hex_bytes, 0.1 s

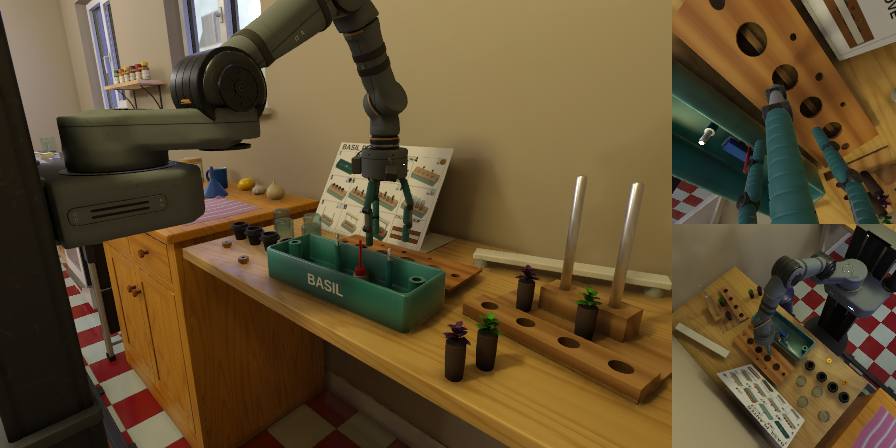R 103 280 855, 0 100 1, 71 -1 71, 84. Base. Camera 370, -1 28 96, 100 2 0

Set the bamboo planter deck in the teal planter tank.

7FE807849800800800572800800800
